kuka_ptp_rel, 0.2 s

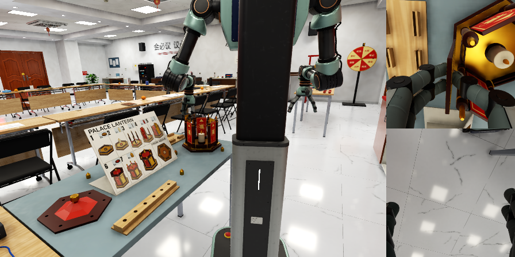R joints 7 14 94 15 -100 -89, 454 -319 969, 0 0 -100, 0 100 0, 126, tips 0 -75 146, 12 74 147, -12 74 147. L joints -8 26 100 21 -89 71, 383 389 935, 3 9 -100, -39 -92 -9, 0, tips 0 8 145, 12 -9 146, -12 -9 146. Torso joints 932. Base. Camera -953 110 1249, 95 17 -28, 17 -98 -3

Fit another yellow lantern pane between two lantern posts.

L: PTP_REL {A1 -0.27, A2 -0.91, A3 0.56, A4 -0.55, A5 -0.40, A6 0.07}
